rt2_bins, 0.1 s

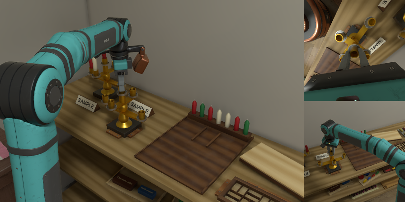R 604 339 197, 0 0 -100, 57 82 0, 25. Camera -80 -537 782, 60 62 -51, 71 -70 -2

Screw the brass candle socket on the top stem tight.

0 128 128 128 128 128 85 255
